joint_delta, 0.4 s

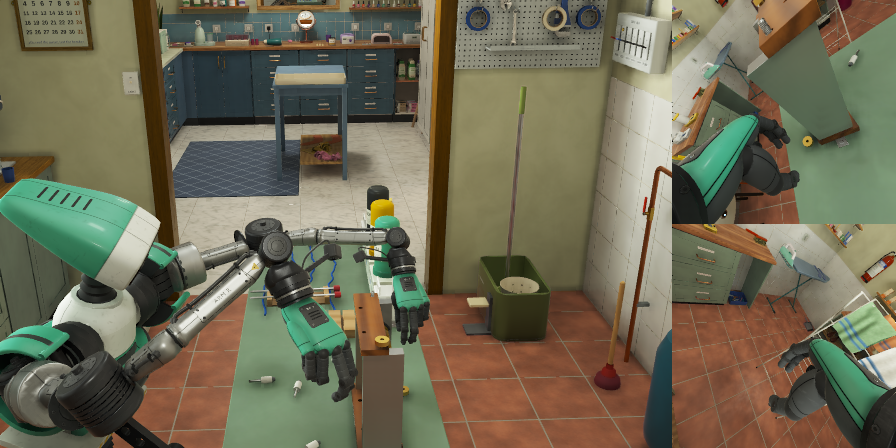R joints 127 34 -79 74 66 -109 66, 603 -220 351, 0 0 -100, 81 -59 0, 44, tips 15 17 124, 24 76 125, 7 76 125, -10 40 66, -21 39 60. L joints 113 46 -101 47 131 -77 -66, 645 338 129, 0 0 -100, -44 90 0, 43, tips 15 -18 125, 24 -76 125, 6 -76 125, -10 -40 66, -21 -39 60. Torso joints 189. Base. Camera 837 -1123 984, -22 90 -37, 97 23 -1

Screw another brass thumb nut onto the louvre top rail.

R500500500501500500500500t500500500i500500500m500500500r500500500l500500500 L411450527493494562464501t500500500m500500500r500500500l501500500
